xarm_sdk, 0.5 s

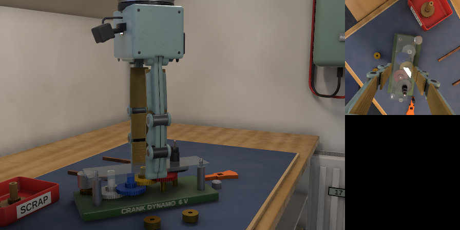R 884 -109 88, 0 0 -100, 75 -66 0, 70. Camera 570 426 259, 44 -88 -16, -89 -45 0
arm.set_servo_cartesian([883.7, -109.4, 87.5, 180.0, -0.2, 48.9])
arm.set_gripper_position(337)

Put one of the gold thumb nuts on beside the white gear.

arm.set_servo_cartesian([880.0, -103.8, 120.1, 179.9, -0.2, 64.5])
arm.set_gripper_position(323)
